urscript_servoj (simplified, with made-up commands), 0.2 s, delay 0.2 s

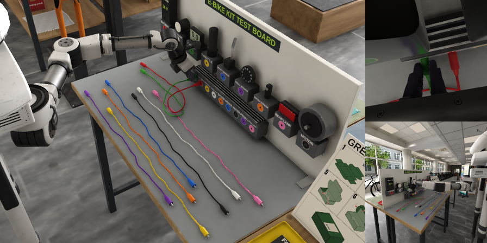R joints -59 93 92 81 -84 -65 -24, 900 185 60, 43 -1 -90, 0 -100 0, 13. Torso joints 605. Base. Camera 141 -952 1036, 40 63 -67, 84 -54 0
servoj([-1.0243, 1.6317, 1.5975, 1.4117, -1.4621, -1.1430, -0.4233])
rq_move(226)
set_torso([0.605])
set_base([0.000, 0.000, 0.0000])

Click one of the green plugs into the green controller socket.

servoj([-1.0274, 1.6313, 1.5971, 1.4172, -1.4615, -1.1434, -0.4260])
rq_move(198)
set_base([0.000, 0.000, 0.0001])
